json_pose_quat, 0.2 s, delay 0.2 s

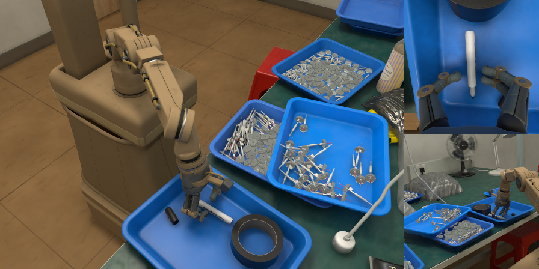R 495 -214 11, 29 1 -96, 1 -100 0, 30, tips 0 -23 109, 10 22 109, -10 21 109. Camera 719 -547 642, -41 57 -71, 81 58 0
{"arm": {"position": [0.495, -0.214, 0.011], "rotation": [0.002, -0.989, -0.007, -0.148], "gripper": 0.030, "thumb": [0.000, -0.023, 0.109], "index": [0.010, 0.022, 0.109], "middle": [-0.010, 0.021, 0.109]}}

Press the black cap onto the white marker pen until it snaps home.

{"arm": {"position": [0.495, -0.215, 0.003], "gripper": 0.018, "thumb": [0.000, -0.019, 0.109], "index": [0.010, 0.014, 0.109], "middle": [-0.010, 0.013, 0.109]}}
